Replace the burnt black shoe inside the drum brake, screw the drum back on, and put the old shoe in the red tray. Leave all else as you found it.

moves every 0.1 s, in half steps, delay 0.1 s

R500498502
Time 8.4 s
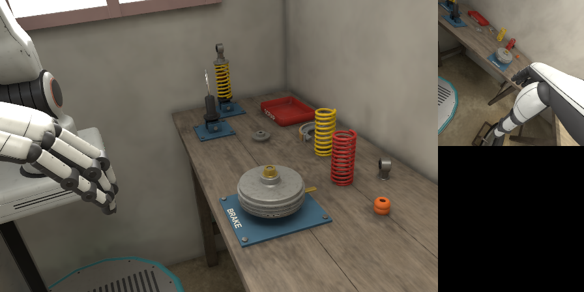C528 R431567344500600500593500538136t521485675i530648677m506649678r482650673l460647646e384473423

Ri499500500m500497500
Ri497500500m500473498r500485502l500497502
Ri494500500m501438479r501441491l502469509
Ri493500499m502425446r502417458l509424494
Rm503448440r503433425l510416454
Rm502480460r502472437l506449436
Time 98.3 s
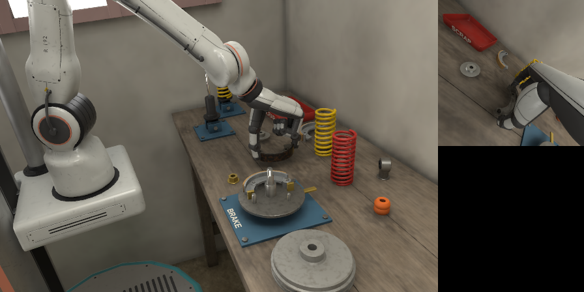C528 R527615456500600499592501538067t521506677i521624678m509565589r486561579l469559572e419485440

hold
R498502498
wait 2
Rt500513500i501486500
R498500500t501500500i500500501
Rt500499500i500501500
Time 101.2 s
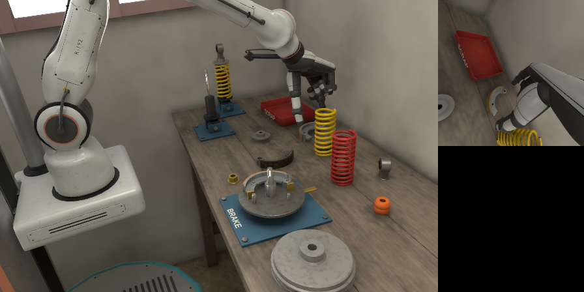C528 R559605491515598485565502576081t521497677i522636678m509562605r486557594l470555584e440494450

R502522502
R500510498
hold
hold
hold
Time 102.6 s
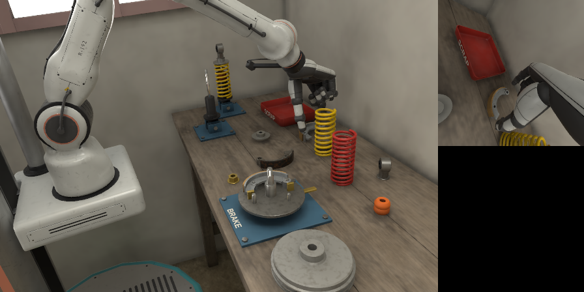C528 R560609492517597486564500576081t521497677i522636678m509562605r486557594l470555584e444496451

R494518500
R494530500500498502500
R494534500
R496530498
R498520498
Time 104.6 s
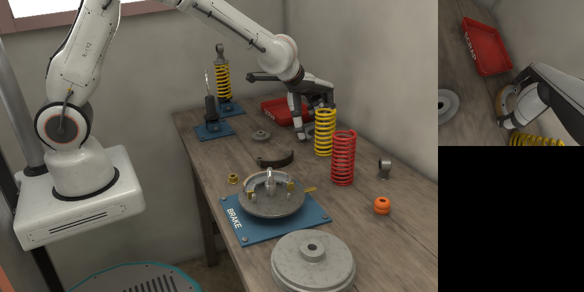C528 R559619492516598486563501577067t522506677i521626678m509562602r486557591l470556581e447498451

Rr500500496
Rm500500496r500501496l500501497
Ri501474499m500500496r500501496l500501497
hold
R500490498m500500496r499501496l500501497
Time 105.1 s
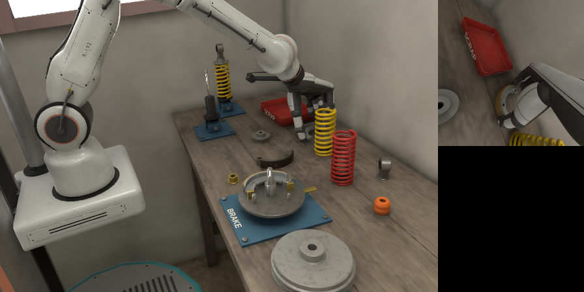C528 R559619492516598486563500577066t521507677i522625678m509562595r486558584l470558576e447498451

R500476498
R496454496500504498500m500501497r499502497l500501498
R488432492500510500500
R480426488500518500500m500502498r500502499l500501499
R476434482500528500500
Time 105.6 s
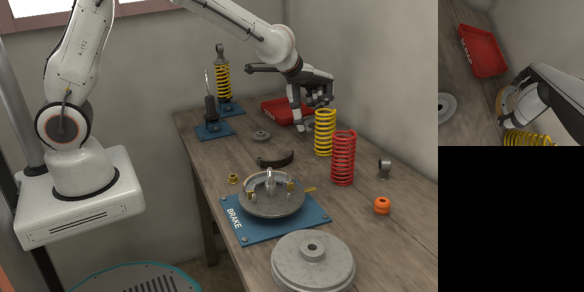C528 R558610491516598486566500575066t522507677i522625678m509563590r486559580l469559573e442495450

R472442480500534500500
R470452478498534502500
R468460478498534502500
R470464476498534500500
R468464476498536500500
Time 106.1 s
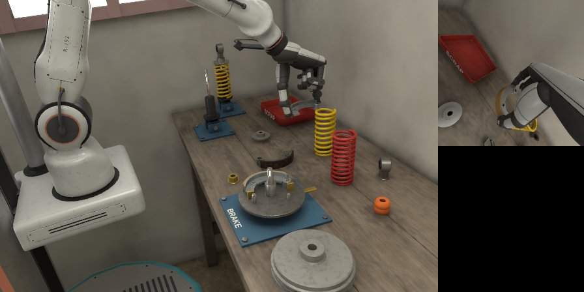C528 R550595486511598482585500552067t522507677i522625678m509564589r486560580l469560572e428488448

R464462474498542502500
R460462470498544502500
R456458466496550500500
R452456462496558500500
R450454458498562500500
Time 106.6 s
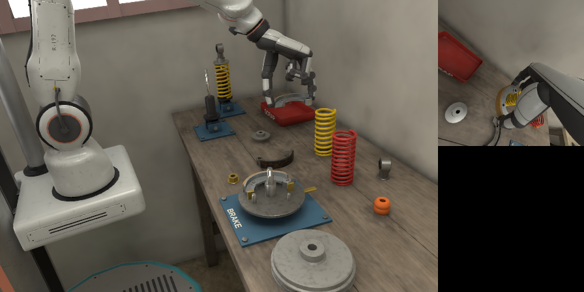C528 R540586478503598480599500515067t522507677i522625678m509564589r486560580l469560572e416485446

R448456456498562502500
R452460454496562504500
R456462452496564504500
R458468448496566504500
R460474444498568504500
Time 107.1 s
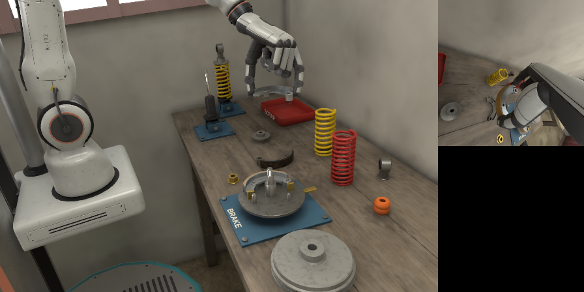C528 R526574466492598482590500457067t522507677i522625678m509564589r486560580l469560572e409484445

R466482442498570504500
R470486438496570504500
R474492436496568504500
R478498432498570504500
R484506430498570504500
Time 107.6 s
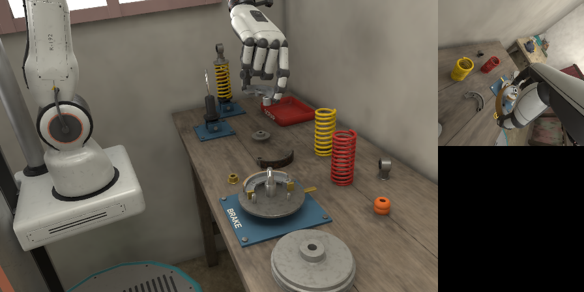C528 R517570450482598491546500411067t522507677i522625678m509564589r486560580l469560572e415485446

R488512428498570504500
R492516428498568504500
R496522426498568504500
R500528426498566502500
R504530426500564502500
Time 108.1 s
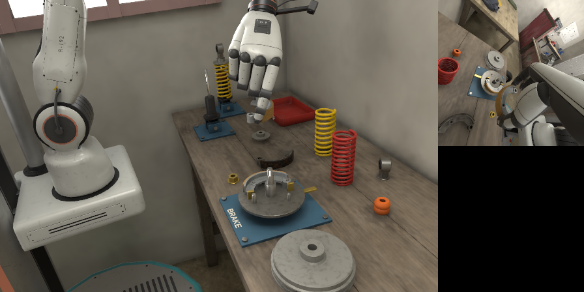C528 R514573432479598505482501402067t522507677i522625678m509564589r486560580l469560572e429488445

R504532426500564502500
R504534426500562502500
R504534428498560502500
R504534428498560500500
R502540432498558500500
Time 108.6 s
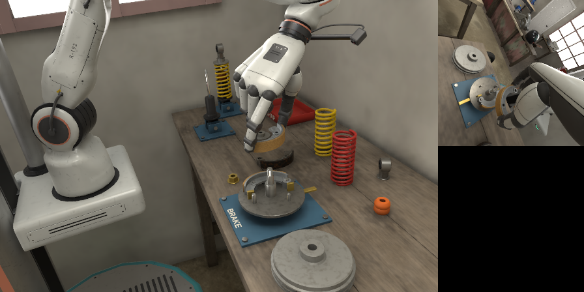C528 R516582412485598516429500430067t522507677i522625678m509564589r486560580l469560572e445496436

R502546436500556500500
R502550448500546500500
R500550462500534498500
R498542480500518498500
R498532492498506498500
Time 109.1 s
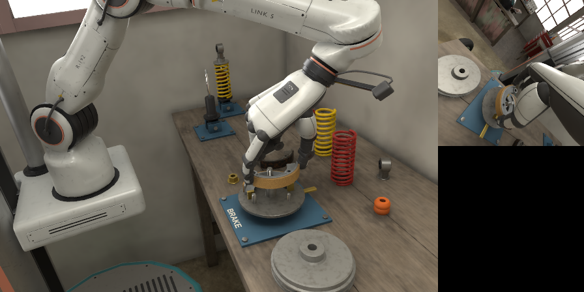C528 R518595397493598521405500470067t522507677i522625678m509564589r486560580l469560572e456505425

R498520498
R498504502500500500500
R498498502500500500500
hold
hold
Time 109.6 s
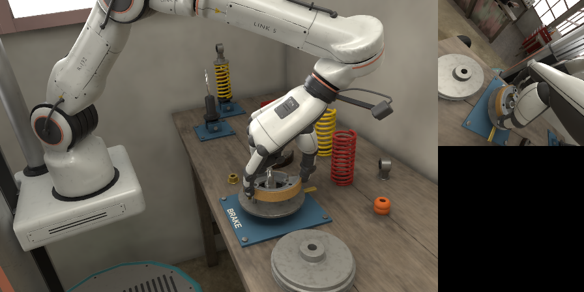C528 R518600396494598521404500473067t522507677i522625678m509564589r486560580l469560572e457507423

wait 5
R496496502
hold
hold
hold
hold
R496502504498500498500
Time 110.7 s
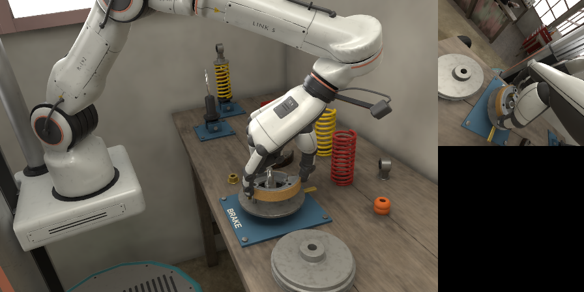C528 R518600396494598521404500473067t522507677i522625678m509564589r486560580l469560572e457506424

R496506506496500496500t502526499
R496508504
R496508502
R498508500
R498506500
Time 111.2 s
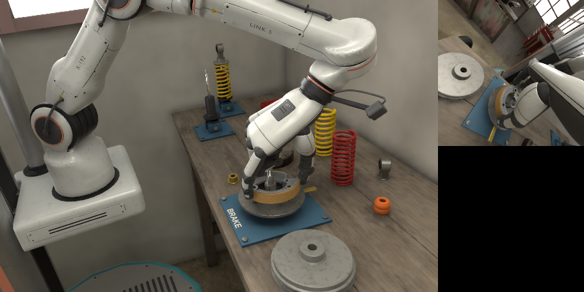C528 R517603397496598519404501473067t522507677i522625678m509564589r486560580l469560572e456506424

R498508500
R498508500
R498508500
R498506500
R498508500
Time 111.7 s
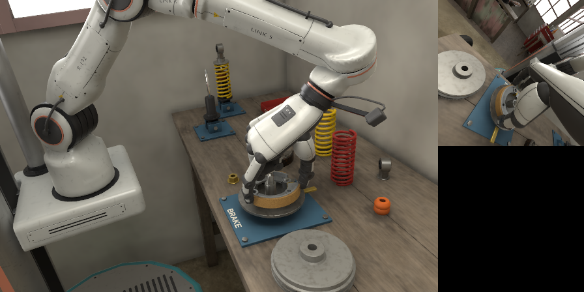C528 R517605397496598519404501473067t522507677i522625678m509564589r486560580l469560572e457506424

R498508500
R498508500
R500506500
R500504500
R498498500
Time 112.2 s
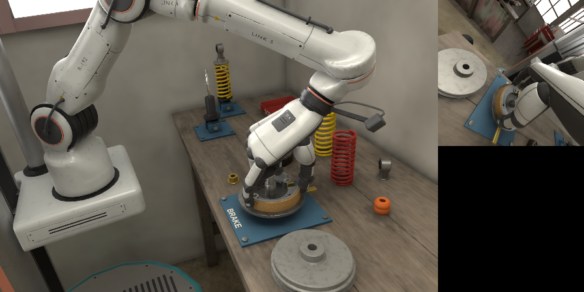C528 R517608397496598519404501473067t522507677i521626678m509564589r486560580l469560572e457507424

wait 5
Rt501516500i501484500
Rt500503500i500497500
Rt500499500i500501500
Rt500499500i500501500
Rt500498500i500501500
Rt500498500i500502500
Rt500495500i500505500m500499505r500499502l501498503
Ri500505500m500498510r500499505l500498505
Rm500497511r500496507l501497508
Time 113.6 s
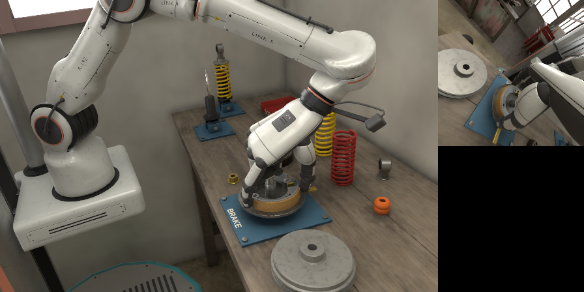C528 R517607397496598519404501473075t521501677i521632678m509563592r486560581l469558574e457507424

Rm500499509r500498508
R498496502m500500506r500499506l500501504
R498488502m500501504r500501505l500500502
R498478500r500500503l500500502
R498466500r500500503
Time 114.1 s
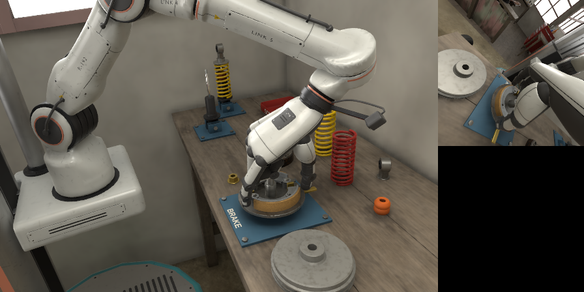C528 R517606397496598519404501473077t521499677i521634678m509562604r486557592l469557582e457507424

R498462500l501500502
R498464500l501499501
R498476500l501499501
R498488500m500500501
hold
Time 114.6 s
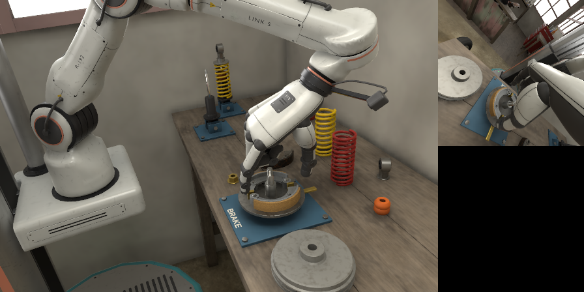C528 R517598397496598519404501473077t521499677i521634678m509562605r486557594l470556584e455505425

hold
hold
hold
R498498502
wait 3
R500500492498494500500t500504500i500496500
R504500482498484500500t500510500i500490500
R508502470496472498500t500511500i500488500
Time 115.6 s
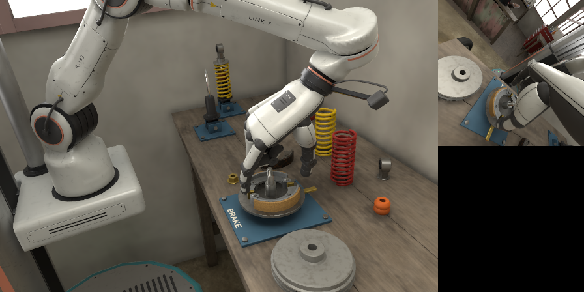C528 R518598396495598518404501471076t522500677i521632678m509562606r486557594l470556584e455505425

R510502458494462496500t500511500i500488500
R512504448492452496500t500510500i500488500
R514504440490444494500t500510500i500488500
R516504438490442492500t500510500i500488500
R516504436490440490500t500509500i500495500
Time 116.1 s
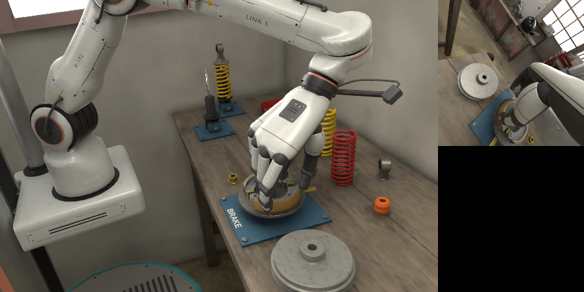C528 R521600383492599511422501437048t522518677i521612678m509562606r486557594l470556584e453503426

R514504436492442490500t500502500i500499500
R514504438492444490500t500504499i501493499m500500498r500500499
R512504444492450490500t500501500i500497500m499500500
R510502452494456490500t500502500
R506500464496468490500t500511499i500492499m500500498r500500498l500500498
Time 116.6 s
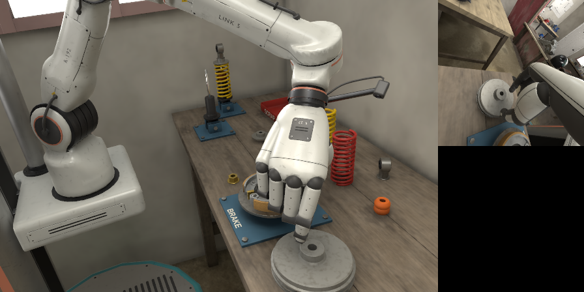C528 R526602366496600502466500406035t522526676i522602678m509562605r486557594l470556584e444497426

R502498478498480492500t500502500i499500500m501500500r500500501l500500501
R500498490498490496500t499500500m500500501r500500501l500500501
R500498498
Rt500499500i500501500
hold
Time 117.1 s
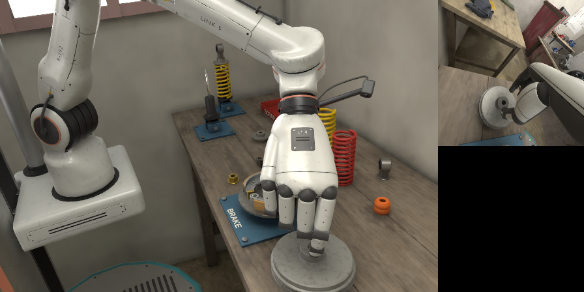C528 R527602360500600500483500401032t521530676i521603678m509562605r486557594l470556584e440494425

hold
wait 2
R496508502
R496518504
R496530504
R496534502
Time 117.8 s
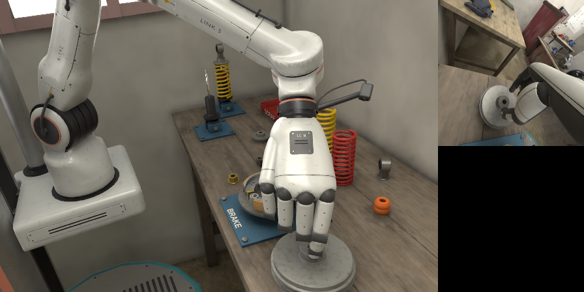C528 R527604360500600500483500401032t521529676i522603678m509562605r486557594l470556584e440495425

R496530502
R498520500
R500510500
hold
R498500502
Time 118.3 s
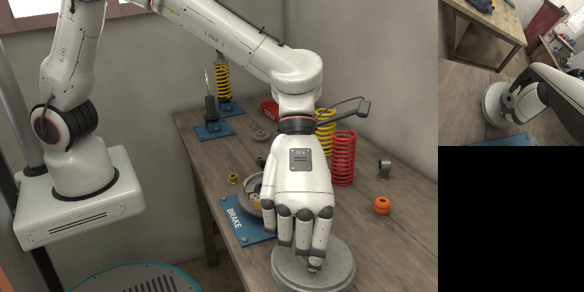C528 R527611360500600500483500402032t521529676i521603678m509562605r486557594l470556584e443496424

Ri500501500
Rt500502500i500498500
Rt500504500i500496500
Rt500504500
Rt500504500i500495500
Rt500503500i500495500
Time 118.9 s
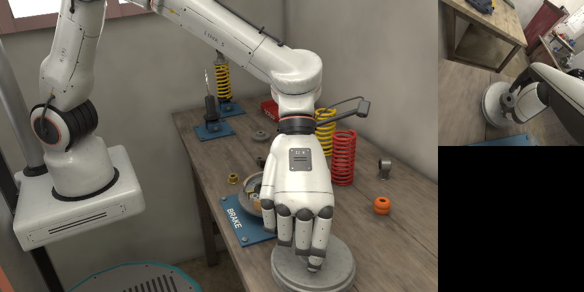C528 R527611360500600499483499402027t522533676i522602678m509562605r486557594l470556584e443496424

Rt500503500i500495500
Rt500498500i500494500
Ri500494500
Ri500493499
Ri500493499
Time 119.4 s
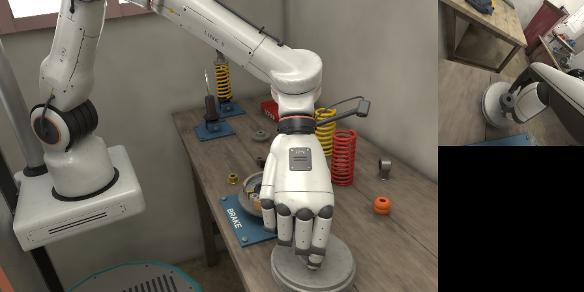C528 R527611360500600499483499402025t521533676i522596679m509562605r486557594l470556584e443496424

Ri500494499
Rt501510499i501490498m500500498r500500498l501500499
Rt502520496i503480494m500500495r500500496l501500496
Rt502528493i504472491r500500496
Rm500500495r500500496l501501496
Rt502527493i504471491m500500496r500500496l501501496
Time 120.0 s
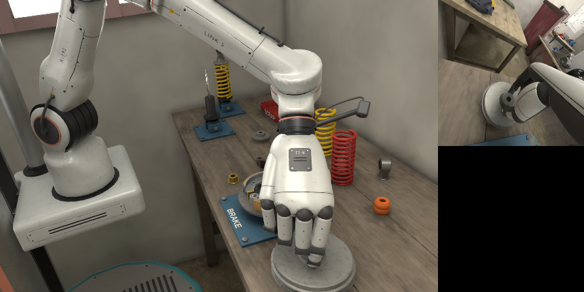C528 R527611360500600499483499402020t522536676i522592678m509562601r486557590l470556581e443496424

Ri504472491m500500496r500500496
Rm500500496r500501496l500501497
Rt503527492m500500496r499501496l500501497
R498498502m500500496r499501496l500501497
R498486502m500500496r499501497l500501497
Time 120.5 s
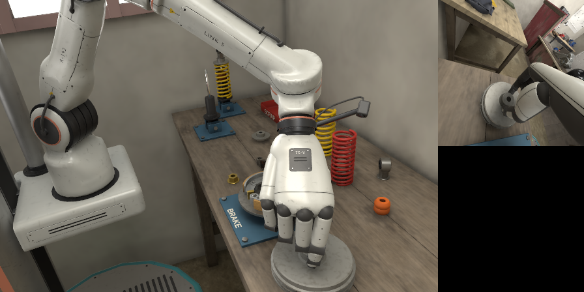C528 R527611360500600499483499401020t521536676i521592678m509562594r486557584l470558576e443496424

R498468504
R498436508500496500500m500501497r500502498l500501498
R492410518500490500500
R486398532500482498500
R480402548500474500500t501527492m500501500r499502499
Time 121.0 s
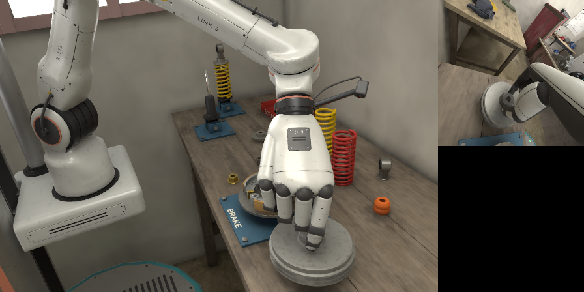C528 R526600362500600500487500401020t522536676i521592678m509563589r486559580l469559572e437493427

R478416564500464500500
R478434576502458500500
R478452582502456500500
R480464586502452500500
R480474588502450500500
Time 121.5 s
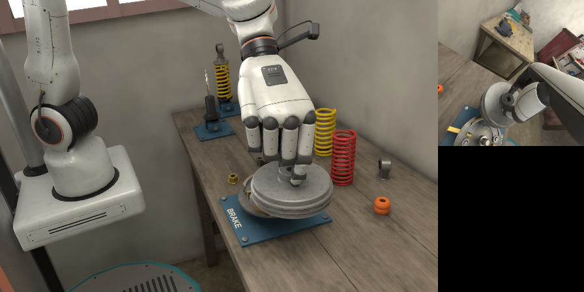C528 R521581380500600499520499402021t522536676i521592678m509564589r485561579l469559572e413484436

R480480588502450500500
R482492580502456500500
R486508566502464500500
R492532540504478500500
R496548516504490500500
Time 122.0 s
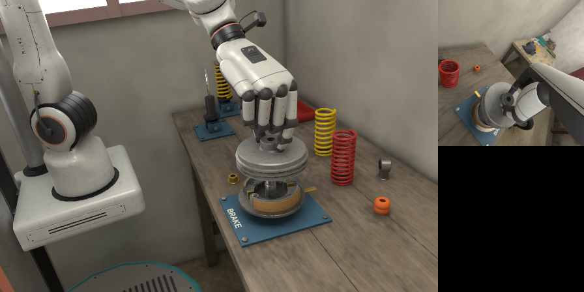C528 R516578402500600498559498419021t522536676i521592678m509564589r485561579l469559572e395483440

R500546502
R500534500
R498516500
hold
R500494500
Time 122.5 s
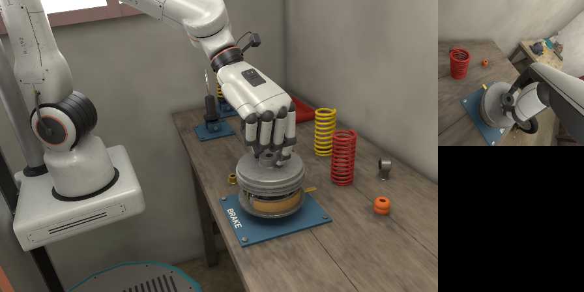C528 R515589404500600500563500422021t522536676i521592678m509564589r485561579l469559572e397483440

hold
hold
hold
hold
hold
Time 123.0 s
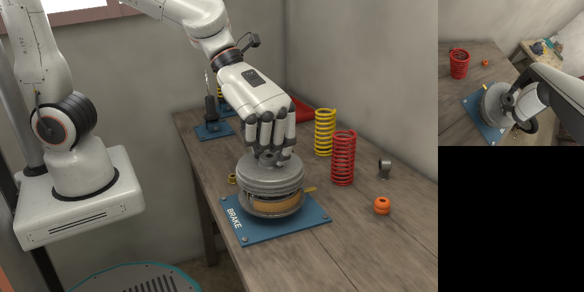C528 R516589404500600500563500422021t522536676i521592678m509564589r485561579l469559572e397483440

hold
hold
R500496498
hold
hold
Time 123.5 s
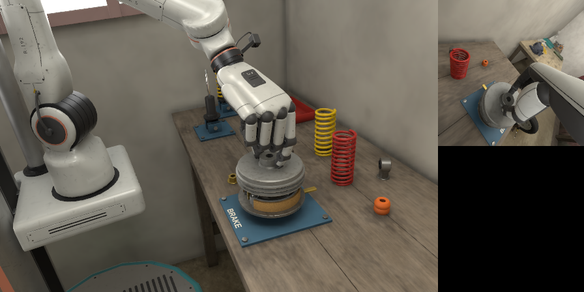C528 R516589404500600500563500422021t522536676i521592678m509564589r485561579l469559572e397483440

hold
R498496500
R498500496500500498500
R498504494498500496500
R498506498
R498506500
